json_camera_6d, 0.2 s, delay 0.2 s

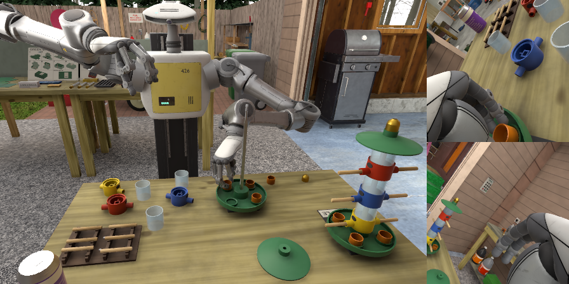R -176 -144 631, 41 91 10, 73 -26 -63, 60, tips 12 13 134, 26 89 136, 7 89 135, -11 43 72. L 45 128 834, 16 95 28, 61 -32 72, 21, tips 15 -31 134, 25 -69 135, 7 -68 135, -11 -47 60. Base. Camera 513, 1 -91 -41
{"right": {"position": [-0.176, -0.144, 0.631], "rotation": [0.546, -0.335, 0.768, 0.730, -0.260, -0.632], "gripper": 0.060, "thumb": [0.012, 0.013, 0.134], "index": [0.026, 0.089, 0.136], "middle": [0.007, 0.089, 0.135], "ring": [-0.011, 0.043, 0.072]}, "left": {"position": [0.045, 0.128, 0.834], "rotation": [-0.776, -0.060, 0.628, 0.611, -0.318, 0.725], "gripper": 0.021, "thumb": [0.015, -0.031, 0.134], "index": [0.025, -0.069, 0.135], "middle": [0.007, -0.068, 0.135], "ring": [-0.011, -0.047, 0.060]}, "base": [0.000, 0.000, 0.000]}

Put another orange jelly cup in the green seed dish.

{"right": {"position": [-0.176, -0.144, 0.631], "rotation": [0.546, -0.334, 0.768, 0.730, -0.259, -0.632], "gripper": 0.060, "thumb": [0.013, 0.013, 0.134], "index": [0.026, 0.089, 0.136], "middle": [0.007, 0.090, 0.135], "ring": [-0.011, 0.043, 0.072]}, "left": {"position": [0.045, 0.133, 0.837], "rotation": [-0.776, -0.059, 0.628, 0.611, -0.317, 0.725], "gripper": 0.006, "thumb": [0.014, -0.037, 0.132], "index": [0.025, -0.066, 0.134], "middle": [0.007, -0.065, 0.134], "ring": [-0.012, -0.046, 0.060]}, "base": [0.000, 0.000, 0.000]}
